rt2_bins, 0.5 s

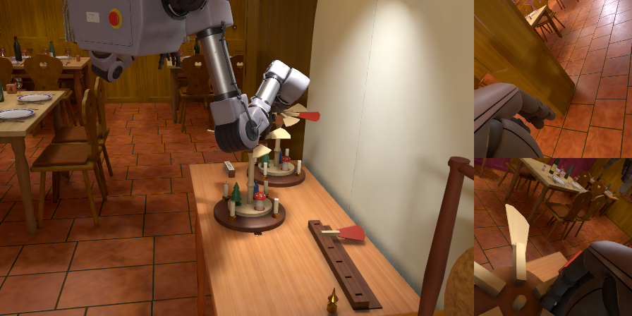R 351 -213 1106, -5 8 -100, 28 96 6, 10, tips 14 33 124, 21 58 125, 5 58 125, -12 43 56, -28 40 51. L 593 425 1247, 0 0 -100, -100 0 0, 96, tips 15 12 123, 26 -105 124, 5 -106 125, -16 -106 122, -40 -102 103. Base. Camera -805 -913 1526, 77 53 -35, 57 -82 3

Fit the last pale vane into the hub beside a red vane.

0 128 128 140 128 128 128 205 128 123 128 128 132 128 128 131 128 128 128 129 128 128 129 128 128 128 128 128 128 0 128 128 128 128 128 128 128 128 128 128 128 128 128 128 128 128 128 128
